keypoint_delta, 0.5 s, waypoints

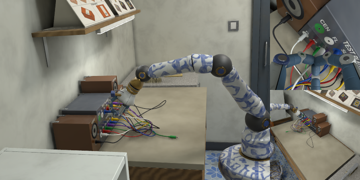R -145 546 1367, -62 78 13, -6 -22 97, 1, tips 0 -9 133, 5 3 130, -8 6 134. Base. Camera 687, -3 30 95, 100 8 0

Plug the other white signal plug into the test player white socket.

R485501506505503500504505491t500507495i494496496m510492492 B500500500
